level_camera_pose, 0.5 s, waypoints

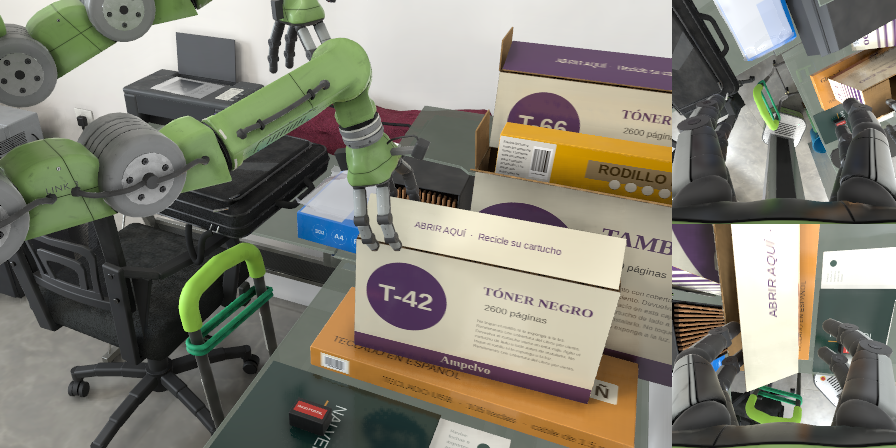R 91 509 834, 33 94 2, -35 14 -93, 91, tips 18 -55 147, 18 51 147, -18 50 146, -18 -50 147. L -57 370 1126, 8 100 -1, 62 -5 -78, 126, tips 18 74 147, 18 -74 147, -18 -74 147, -18 74 147. Camera 1562, 0 52 85, 100 0 0
R523627459533594502465514407091t500500500i500500500m500500500r500500500 L486592531508600499562495422126t500500500i500500500m500500500r500500500

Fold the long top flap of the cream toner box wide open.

R518622447533594501465513407026t500529498i500458492m500459492r500542492 L486592532508600499562494422126
